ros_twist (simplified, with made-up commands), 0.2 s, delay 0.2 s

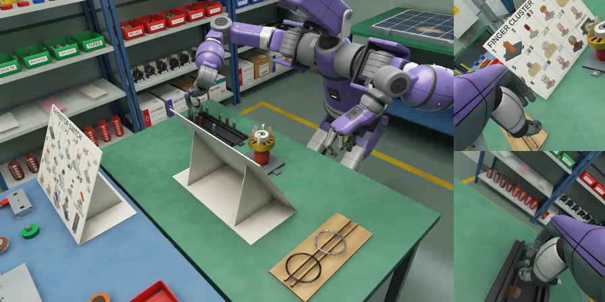R 466 -403 63, 0 0 -100, 0 -100 0, 11, tips 15 29 124, 15 65 126, 7 44 74, -10 40 66. L 439 305 204, 1 0 -100, -90 43 -1, 33, tips 15 -22 124, 24 -71 125, 6 -71 125, -10 -40 66. Base. Camera 1175 740 794, -49 -65 -58, -76 64 -7

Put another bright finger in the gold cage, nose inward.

right_twist: {linear: {x: 0.001, y: 0.003, z: 0.000}, angular: {x: 0.00, y: 0.00, z: 0.00}}
right_gripper: {position: 0.002}
right_thumb: {thumb_x: 0.000, thumb_y: 0.008, thumb_z: 0.000}
right_index: {index_x: 0.001, index_y: -0.016, index_z: 0.001}
right_middle: {middle_x: 0.000, middle_y: 0.000, middle_z: 0.000}
right_ring: {ring_x: 0.000, ring_y: 0.000, ring_z: 0.000}
left_twist: {linear: {x: 0.000, y: 0.000, z: 0.000}, angular: {x: 0.00, y: 0.00, z: 0.00}}
left_gripper: {position: 0.034}
left_thumb: {thumb_x: 0.000, thumb_y: 0.000, thumb_z: 0.000}
left_index: {index_x: 0.000, index_y: 0.000, index_z: 0.000}
left_middle: {middle_x: 0.000, middle_y: 0.000, middle_z: 0.000}
left_ring: {ring_x: 0.000, ring_y: 0.000, ring_z: 0.000}
cmd_vel: {linear: {x: 0.000, y: 0.000}, angular: {z: 0.00}}
